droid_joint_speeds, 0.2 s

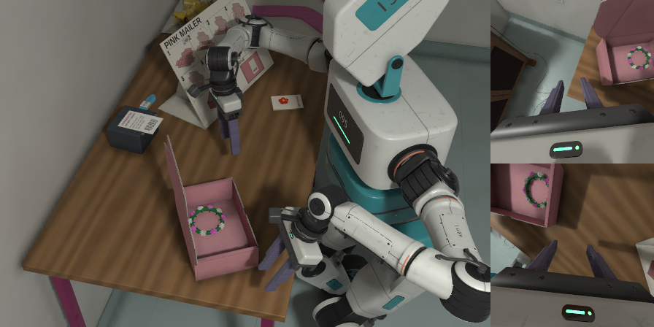R joints 78 57 -63 120 -81 102 58, 372 -214 125, -5 14 -99, 10 -99 -14, 74. L joints 134 71 -122 138 -94 72 66, 404 252 146, 41 -9 -91, -1 -100 9, 43. Torso joints 253. Base. Camera 657 975 1247, -19 -69 -70, -96 27 0

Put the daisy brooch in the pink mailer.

[-0.13, 0.69, 0.10, 0.13, 0.38, 0.22, -0.17, 0.35, 0.00, 0.00, 0.00, 0.00, 0.00, 0.00, 0.00, 0.67, 0.000, 0.000, 0.000, 0.00]
